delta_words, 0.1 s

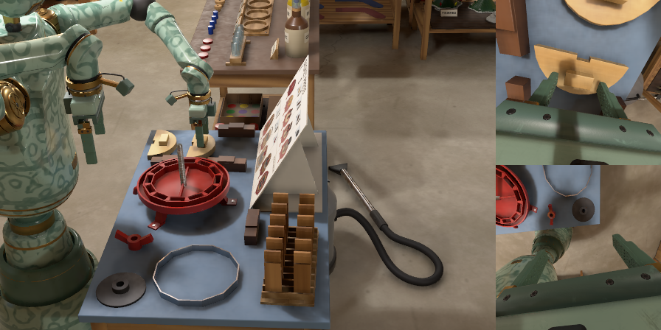R -346 733 1269, 0 100 0, 4 0 -100, 110. L -183 1070 1867, 0 100 -1, 13 1 99, 67. Base. Camera 1915, -2 53 85, 100 4 0

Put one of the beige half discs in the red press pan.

R right 0 L right 1 down 13 tipaway 0 B500500500
